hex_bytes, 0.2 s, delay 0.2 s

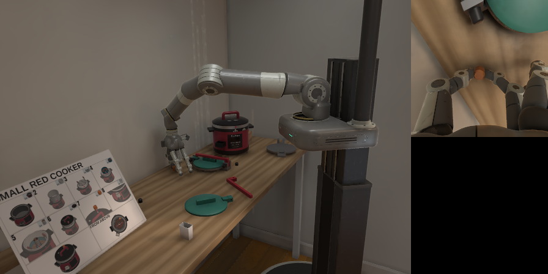R -188 582 1475, 0 100 0, 57 0 -82, 19, tips 0 -23 175, 30 113 167, 0 19 177, -30 116 164. Base. Camera 607, -1 28 96, 100 5 0

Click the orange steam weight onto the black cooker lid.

7FF800774800800800F978008008008008008008008008008007CA820800800800
